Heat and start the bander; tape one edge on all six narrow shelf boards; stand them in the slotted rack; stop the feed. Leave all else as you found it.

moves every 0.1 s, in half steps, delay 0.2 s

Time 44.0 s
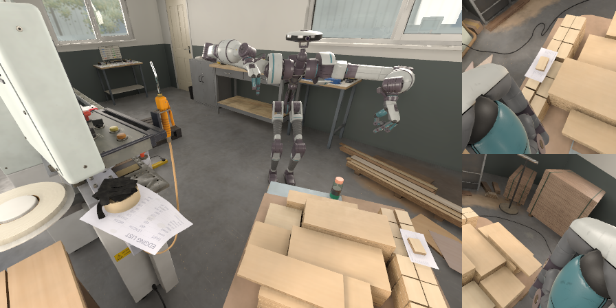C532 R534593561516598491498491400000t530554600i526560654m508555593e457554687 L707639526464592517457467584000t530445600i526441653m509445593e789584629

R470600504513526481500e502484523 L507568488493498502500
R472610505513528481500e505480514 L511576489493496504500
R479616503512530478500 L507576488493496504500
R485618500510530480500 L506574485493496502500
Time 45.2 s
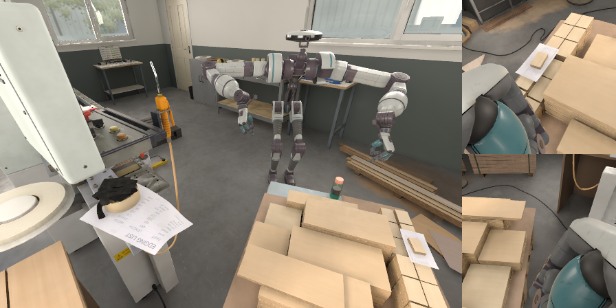C532 R532660562550586486445518419000t530554600i526560654m508555593e455586683 L711684516457590504455475586000t530445600i526441653m509445593e787598628

R568594493490526497500 L510574486491496502500e490526491
R574590493490524499500 L507574488493498502500
R578588494489524501500 L507576488493498504500
R581588493489524503500e581666484 L508574486493496504500
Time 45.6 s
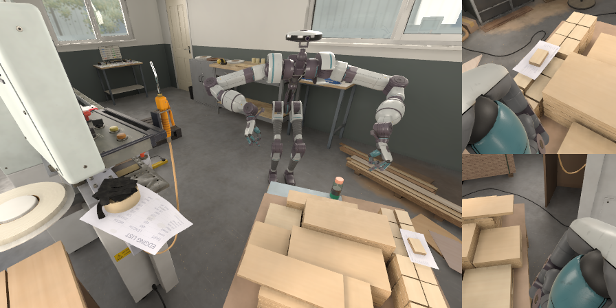C532 R545680560549583472432516429000t530554600i526560654m508555593e462619679 L712700513456590499454479586000t530445600i526441653m509445593e784603626

R581588491489524503500 L508576486493496502500
R581586491489522503500 L508574486493496502500
R581588493489524501500 L508576486493498502500
R581588493489524501500e612622499 L507570488493498502500e480538489
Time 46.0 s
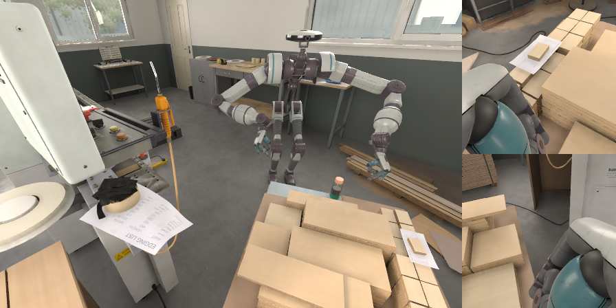C532 R562698558542581459421511440000t530554600i526560654m508555593e480651676 L714715510454588494453481586000t530445600i526441653m509445593e781612624

R581588493489524501500e615608497 L505562489493498502500e480536490
R579586490489522503500e616594498 L505542491e486528496
R579586492489522503500e620584501 L501522496498498501500e492516500
R570574494491520502500e606568499 Le498504499
